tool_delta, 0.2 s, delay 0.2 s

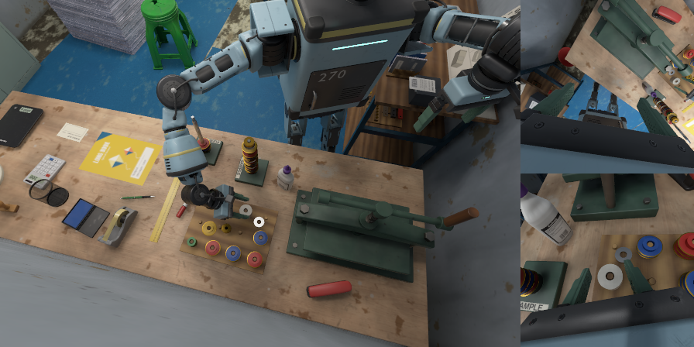R -68 908 286, 71 71 1, 1 0 -100, 57. L 415 489 358, 0 100 0, -98 0 -20, 110. Base. Camera 985, -1 91 42, 100 1 0

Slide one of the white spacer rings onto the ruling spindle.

R482500517499500499500 L500500500 B500500500
